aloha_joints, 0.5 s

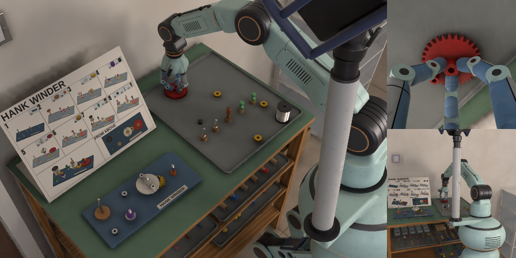R joints -9 51 66 -2 55 6, 605 98 32, -1 0 -100, 100 6 -1, 14, tips 0 -16 147, 13 8 147, -12 7 147. Torso joints 252. Base. Camera -310 821 1162, 49 -43 -76, -66 -75 0
[-0.154, 0.884, 1.151, -0.030, 0.958, 0.111, 0.10, 0.000, -0.016, 0.147, 0.013, 0.008, 0.147, -0.012, 0.007, 0.147, 0.252, 0.000, 0.000, 0.000]

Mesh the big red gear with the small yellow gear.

[-0.181, 0.775, 1.224, -0.034, 0.993, 0.209, 0.00, 0.000, -0.004, 0.142, 0.001, 0.000, 0.140, -0.001, 0.000, 0.141, 0.252, 0.000, 0.000, 0.000]
